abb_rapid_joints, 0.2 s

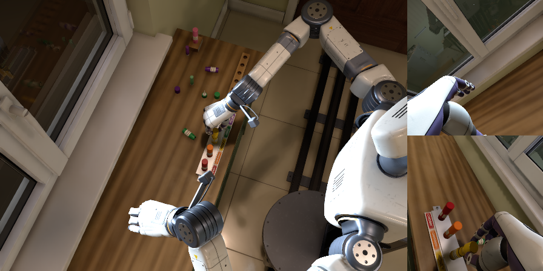R joints 88 47 -101 114 60 -47 40, 526 -95 872, 1 1 -100, 77 64 2, 8, tips 15 30 124, 16 60 125, 7 44 64, -10 41 57, -22 41 51. L joints 96 58 -56 103 76 -100 39, 539 307 1171, 0 0 -100, -100 0 0, 96, tips 15 12 123, 21 -106 124, 4 -106 125, -13 -107 122, -28 -104 102. Torso joints 639. Base. Camera 380 467 2144, 13 -38 -92, -94 -33 1
T_ROB_R: MoveAbsJ [88.3,46.7,-101.1,114.1,60.2,-47.0,39.6], vmax, fine, tool0;
T_ROB_R: g_MoveTo 7.7;
T_ROB_R: Set_thumb [15.4,29.5,124.1];
T_ROB_R: Set_index [16.3,60.2,125.0];
T_ROB_R: Set_middle [6.7,44.3,64.0];
T_ROB_R: Set_ring [-9.7,41.2,57.2];
T_ROB_R: Set_little [-21.6,41.0,51.3];
T_ROB_L: MoveAbsJ [95.8,58.3,-55.7,103.5,76.1,-100.3,39.1], vmax, fine, tool0;
T_ROB_L: g_MoveTo 96.0;
T_ROB_L: Set_thumb [15.1,12.0,123.1];
T_ROB_L: Set_index [21.1,-105.7,124.2];
T_ROB_L: Set_middle [4.0,-106.2,125.3];
T_ROB_L: Set_ring [-12.5,-106.9,121.5];
T_ROB_L: Set_little [-28.1,-104.4,102.2];
Set_torso [638.5];
Set_base [0.0,0.0,0.0];

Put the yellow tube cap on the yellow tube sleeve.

T_ROB_R: MoveAbsJ [88.3,46.6,-101.1,114.0,60.6,-47.1,39.3], vmax, fine, tool0;
T_ROB_R: g_MoveTo 0.0;
T_ROB_R: Set_thumb [17.9,46.5,119.1];
T_ROB_R: Set_index [18.4,44.8,119.5];
T_ROB_R: Set_middle [6.6,44.8,62.9];
T_ROB_R: Set_ring [-9.7,42.2,56.3];
T_ROB_R: Set_little [-21.6,42.0,50.5];
Set_base [0.0,0.1,0.0];
